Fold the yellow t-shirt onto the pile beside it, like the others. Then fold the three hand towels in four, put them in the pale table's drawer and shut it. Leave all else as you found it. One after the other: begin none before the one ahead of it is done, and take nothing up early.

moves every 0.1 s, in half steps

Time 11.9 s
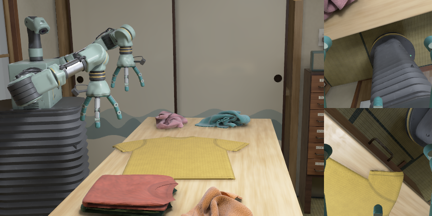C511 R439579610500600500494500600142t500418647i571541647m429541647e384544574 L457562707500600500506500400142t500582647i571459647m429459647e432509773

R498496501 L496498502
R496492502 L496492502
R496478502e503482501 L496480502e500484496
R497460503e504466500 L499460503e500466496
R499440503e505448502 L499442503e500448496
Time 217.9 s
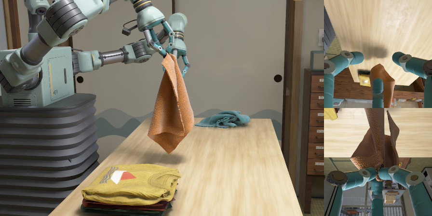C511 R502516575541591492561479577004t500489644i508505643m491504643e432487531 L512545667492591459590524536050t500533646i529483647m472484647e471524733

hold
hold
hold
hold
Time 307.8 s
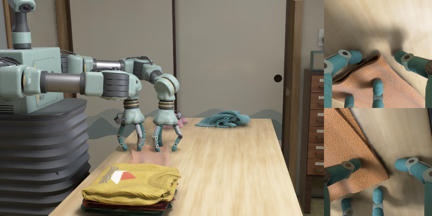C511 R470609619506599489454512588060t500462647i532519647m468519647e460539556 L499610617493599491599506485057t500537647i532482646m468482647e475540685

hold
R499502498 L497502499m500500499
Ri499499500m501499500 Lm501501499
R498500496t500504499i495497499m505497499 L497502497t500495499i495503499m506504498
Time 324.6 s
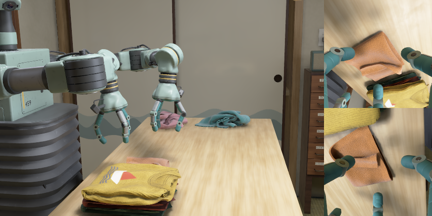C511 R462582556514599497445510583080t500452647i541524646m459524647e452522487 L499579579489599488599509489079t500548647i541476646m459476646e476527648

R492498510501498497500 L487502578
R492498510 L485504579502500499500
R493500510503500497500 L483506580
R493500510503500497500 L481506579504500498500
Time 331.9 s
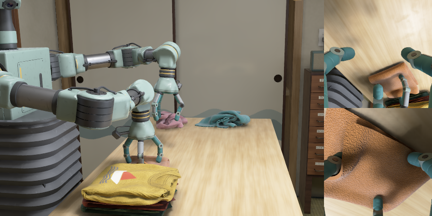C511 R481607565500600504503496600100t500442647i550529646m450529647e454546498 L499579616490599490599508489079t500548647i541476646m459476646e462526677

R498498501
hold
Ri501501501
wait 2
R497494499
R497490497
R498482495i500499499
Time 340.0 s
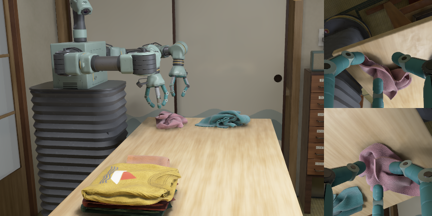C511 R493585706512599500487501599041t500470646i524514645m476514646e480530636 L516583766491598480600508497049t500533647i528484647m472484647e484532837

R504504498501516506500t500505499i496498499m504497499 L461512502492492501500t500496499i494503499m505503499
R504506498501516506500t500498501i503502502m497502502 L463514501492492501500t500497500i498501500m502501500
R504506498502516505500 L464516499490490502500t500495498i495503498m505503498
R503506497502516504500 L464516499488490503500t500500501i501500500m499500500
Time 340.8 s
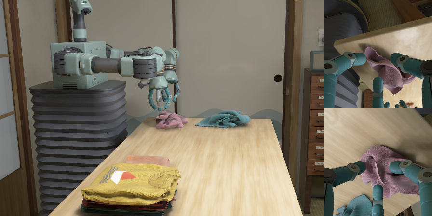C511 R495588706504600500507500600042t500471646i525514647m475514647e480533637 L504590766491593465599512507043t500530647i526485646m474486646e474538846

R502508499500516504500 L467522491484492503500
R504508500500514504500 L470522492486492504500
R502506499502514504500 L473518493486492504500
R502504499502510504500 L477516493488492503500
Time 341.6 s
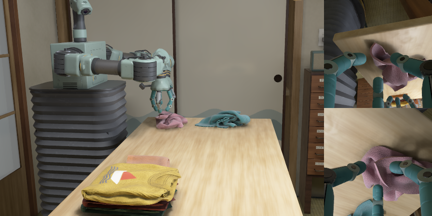C511 R496591706500600500519500598042t500471646i525514647m475514647e480536637 L498596764492588454598516512043t500530647i526485647m474486646e466542851

hold
R497498499
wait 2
R497500499500502500500 L495500498500502500500t500497499i497501499m502501500
R499500498500504500500 L495504498499506498500t500493498i493504498m506503498
R500504500500508500500 L490510498500510496500t500498500i498501500m501500500
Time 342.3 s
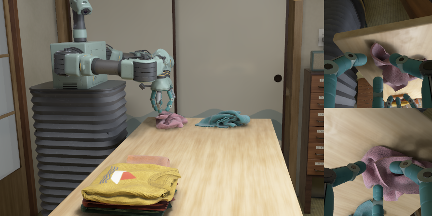C511 R496591706500600500519500598042t500471646i525514647m475514647e480537637 L498596764491588454598516512041t500528647i524486646m475486646e466542851

R502504499500512500500 L488514499499514492500i501499501
R503506501500516500500 L486518498498518490500
R503508501499518498500 L487522499498520490500
R503508501499518498500 L486522498500522489500t500501500i501500500
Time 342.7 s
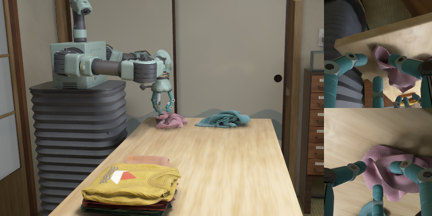C511 R497592706500600500527500596042t500471646i525514647m475514647e481538638 L496599764491588454599511502039t500527647i524486647m476486646e465543852

R502510499500518500500 L486522498500522489500
R502510499500518500500 L488520497500520489500
R502512499500516500500 L489518496498518490500
R500512500500512500500 L491516491499514492500
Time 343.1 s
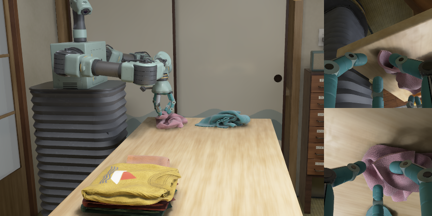C511 R497594706500600500536500593042t500471646i525514647m475514647e481540638 L494603764491588454599506491040t500528647i524486647m476486646e465544852

R500516500 L492514486499512494500
R497518499502504499500 L493512479498508496500
R499520498502504499500 L493510475498508496500
R499518498 L492510473498506496500
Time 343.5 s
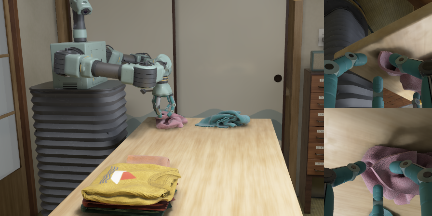C511 R498597707500600500540500592042t500471646i525514647m475514647e480543638 L493606761491588454599502484040t500528647i524486647m476486646e466546850

R499516498499504498500 L491508475500506496500
R497512499 L491508480
R497508499 L493504485
R497504499
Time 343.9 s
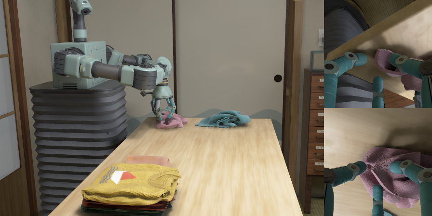C511 R498600706500600500542500591042t500471646i525514647m475514647e480545639 L492607758491588454598500482040t500528647i524486647m476486646e468548848

hold
hold
L499498498
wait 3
Rt500502500i499499500m502499500 L496498495t500499500
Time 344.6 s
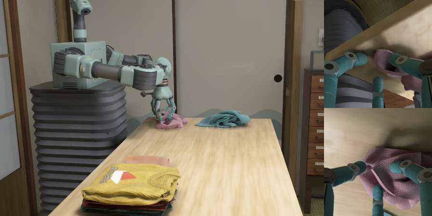C511 R498601706501600500542500591042t500471646i525514647m475514647e480545639 L492608758491588454598500482040t500528647i524486647m476486646e469548848

Rt500504499i495497498m506497498 L496498491t500496499i495503499m504502499
Rt500503500i497498500m503498500 L494498487t500497500i498501500m502501501
Rt500503499i495497498m505497498 L496498486t500496499i495503499m504503499
R497500499t500510496i487492494m513492494 L495498489t500489496i487508494m513508495
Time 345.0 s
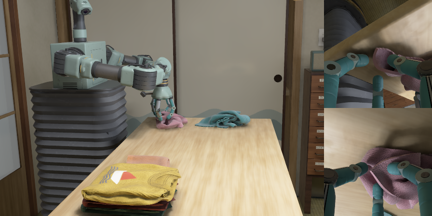C511 R498601706501600500542500591034t500474646i521512646m479512646e480545639 L492608756491588454598500482033t500525646i521488646m478487646e470549847

Rt500503501i497498501m503498501 L497500493t500496500i497502500m503502500
Rt500501502 L498500495i500500502m501500502
Rt500500502i502501503m499501503 L497502497t500500501i499500501m501500501
Rt500504501i498499501 Lt500490496i487507494m513507494
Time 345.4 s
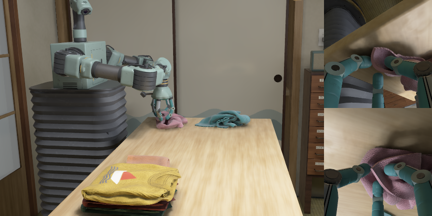C511 R498601706501600500542500591025t500478646i517510646m483510647e480545639 L492608755491588454598500482023t500520646i516491646m483490646e470549847

Rt500505498i494497497m507496497 L497502499t500497501i497501501m503502501
Rt500514493i483490490m517490490 Lt500499502i501500503
R499498498t500521488i474485482m526485482 L499502498t500501501i501500501m499500501
Rt500518490i478487484m522487484 Lt500488494i486508491m514508491
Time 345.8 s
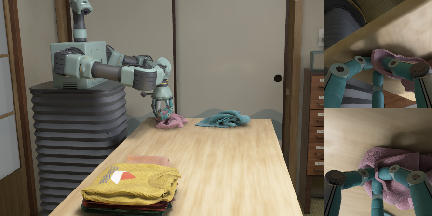C511 R498601707501600500542500591003t500489642i508504642m492503642e480545639 L492609755491588454598500482013t500516646i512493646m488493646e470550847

Rt500514492i480490486m520490486 Lt500480488i475514482m525514482
R497498499 Lt500481489i477513483m523513483
Rm520491486
Ri480490486
Lm521512484
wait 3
R497494497500498500500 L497490499502502499500
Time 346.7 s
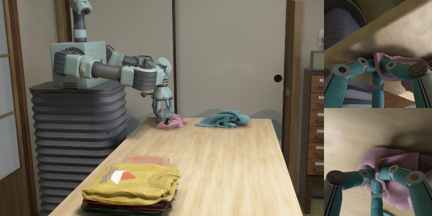C511 R498601707501600500542500591002t500490642i508503642m492502642e480545639 L492609755491588454598500482002t500511644i507496643m493496643e470550847

R497488497 L498482496504502498500
R496480495501494502500 L499472494505502498500
R497474493501492502500 L500464491508500499500
R496468491501488502500 L500454489512500497500
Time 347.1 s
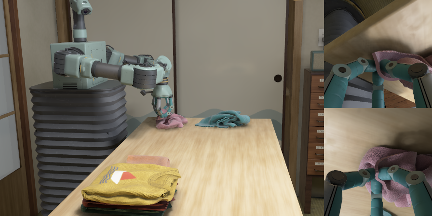C511 R498598706500600500539500592002t500490642i508503642m492502642e480544638 L492605755492590457598500481002t500511644i507496643m493496643e472549846

R493462490500486500500 L500446489514500496500
R492452486500480500500 L501436488516500497500
R488444483500476500500 L502430486518500496500
R487438475500470500500 L503424483521500497500
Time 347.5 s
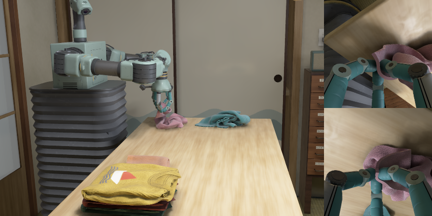C511 R496591704500600500528500596002t500490642i508503642m492502642e480538636 L493595753494594465598500481002t500511644i507496643m493496643e477544842

R484434470500468500500 L505422482520500495500
R484430464500468500500 L505422482520500495500
R484428464500468500500 L505422482520500495500
R483426462500468500500 L504422480521500497500
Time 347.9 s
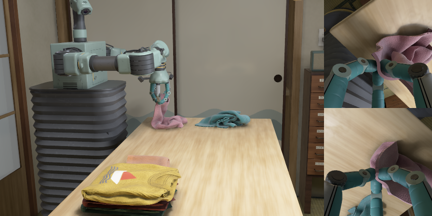C511 R494580698500600500510500600002t500490642i508503642m492501642e478529631 L494583751496597476598499481002t500511644i507496643m493496643e486536834

R484428464501468502500 L506420480521500497500
R484428465501470502500 L504422480519500498500
R486428469502474499500 L504422480516500497500
R487426471502480499500 L503422481514500496500
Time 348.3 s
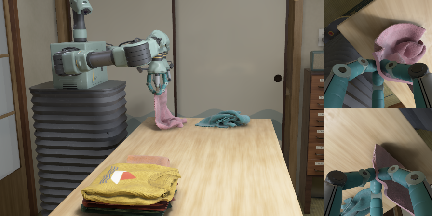C511 R492568693500600501493499600002t500490642i508503642m492501642e475520626 L496570748498599487598500481002t500511644i507496643m493496643e492526825

R488426473504484498500 L503422481512500497500
R490428474504488498500 L503422481510500498500
R491428475504488498500 L503422481511500500500
R491428475504488498500 L502422479510500498500
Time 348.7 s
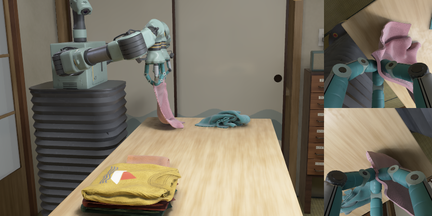C511 R491556689501600503485497599002t500490642i508503642m492501642e471512622 L496558745499600493598500481002t500511644i507496643m493496643e495516819

R491426475502488499500 L500422480510500498500
R489426476504488500500 L500424480510500498500
R490426478504488498500 L500424480508500499500
R491426480504488498500 L502424479508500499500
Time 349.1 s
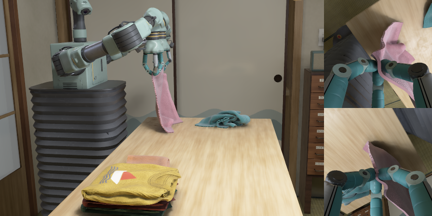C511 R490544685501600505478495598002t500490642i508503642m492501642e467504619 L497545742500600498598500481002t500511644i507496643m493496642e496505812

R490426478502488499500 L502422479508500499500
R491426480504488498500 L500422480510500498500
R491428480504488498500 L501424482510500498500
R492434482504490498500 L499430483510500498500
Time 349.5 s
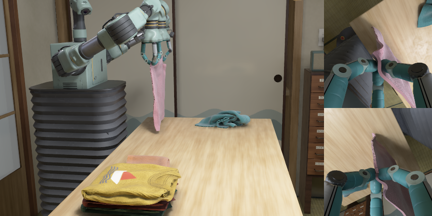C511 R489533682501600507472494596002t500490642i508503642m492501642e462496617 L498533739501600503598500481002t500511644i507496643m493496642e494494805

R492440482502490499500 L500438485508500499500
R493448485502492499500 L499446487506500499500
R494456487502492499500 L500454489505500498500
R496466491 L499464492
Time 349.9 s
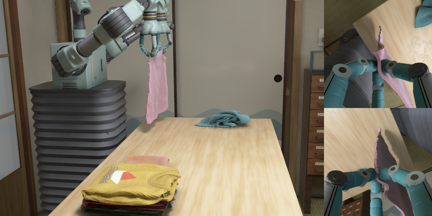C511 R488524679501600508467493594002t500490642i508503642m492501642e458491616 L498524737502600507598500481002t500511644i507496643m493496642e491485800

R497474493500496500500 L499472494504500498500
Rm521492486
hold
L498496501
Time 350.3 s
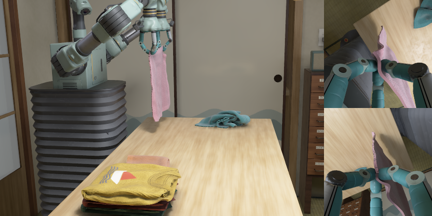C511 R488522678501600508466493594002t500490642i508503642m493501642e457489616 L498522736502600509598500481002t500511644i507496643m493496642e490482798

R496498502
hold
hold
hold
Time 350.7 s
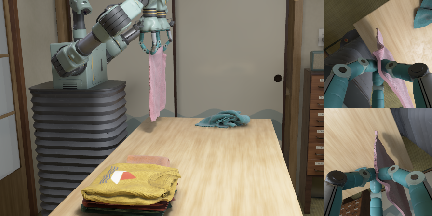C511 R488522678501600508466493594002t500490642i508503642m493501642e457489616 L498522736502600509598500481002t500511644i507496643m493496642e490482798

R496496502502500499500 L496498502
R497498503 L497498503
hold
L497498503
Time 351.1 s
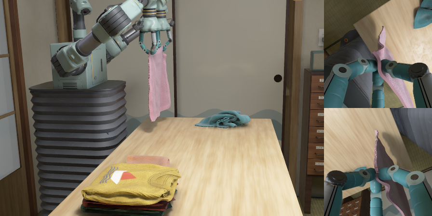C511 R488522679501600509466492594002t500490642i508503642m493501642e457489616 L498522737502600509598500481002t500511644i507496643m493496642e490482799

hold
hold
hold
hold
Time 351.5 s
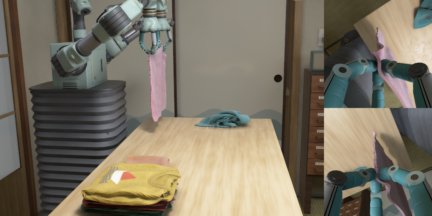C511 R488522679501600509466492594002t500490642i508503642m493501642e457489616 L498522737502600509598500481002t500511644i507496643m493496642e490482799

hold
hold
hold
hold
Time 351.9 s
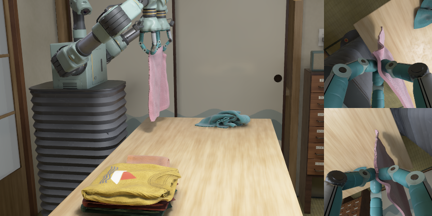C511 R488522679501600509466492594002t500490642i508503642m493501642e457489616 L498522737502600509598500481002t500511644i507496643m493496642e490482799

hold
hold
hold
hold
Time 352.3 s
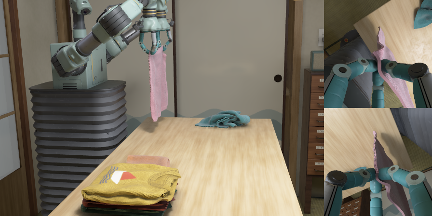C511 R488522679501600509466492594002t500490642i508503642m493501642e457489616 L498522737502600509598500481002t500511644i507496643m493496642e490482799

hold
hold
hold
hold
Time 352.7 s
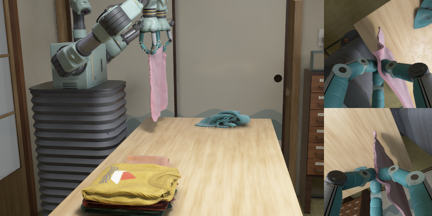C511 R488522679501600509466492594002t500490642i508503642m493501642e457489616 L498522737502600509598500481002t500511644i507496643m493496642e490482799

hold
hold
B500497500
B500488500
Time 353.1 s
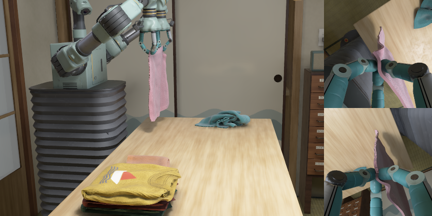C511 R488522679501600509466492594002t500490642i508503642m493501642e457489615 L498522737502600508598500481002t500511644i507496643m493496642e490482799

B499476501
B498463501
B498451501
B498442501
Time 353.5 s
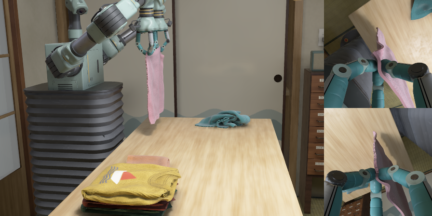C511 R484522664501600509466492594002t500490642i508503642m493501642e453489602 L494522722502600508598500481002t500511644i507496643m493496642e487482785

B498436502
B498434502
B498433502
B498436502
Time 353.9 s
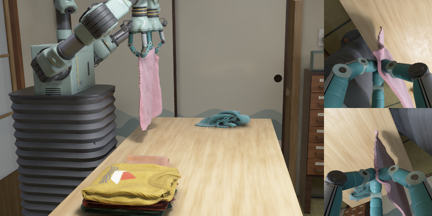C511 R479522638501600509465492593002t500490642i508503642m493501642e449489578 L489522696502600509598500482002t500511644i507496643m493496642e480482761

B498441502
B498448501
B499457501
B499469501
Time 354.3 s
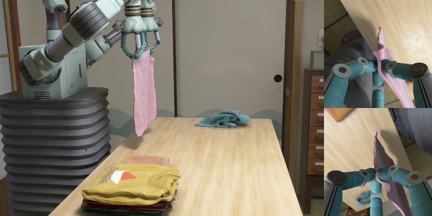C511 R474522619501600509465492593002t500490642i508503642m493501642e445489557 L484522677502600509598500482002t500511644i507496643m493496642e475482741

B499483501
hold
hold
hold
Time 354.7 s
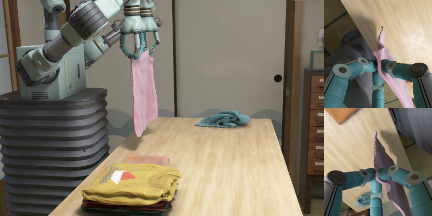C511 R474522617501600509465492593002t500490642i508503642m493501642e444489554 L484522675502600508598500482002t500511644i507496643m493496642e474482737

hold
R496498491500500500500
hold
L497498497
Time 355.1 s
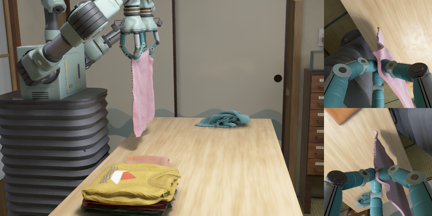C511 R474522616501600509465492593002t500490642i508503642m493501642e444489553 L483522674502600509598500482002t500511644i507496643m493496642e474482737

hold
hold
hold
hold
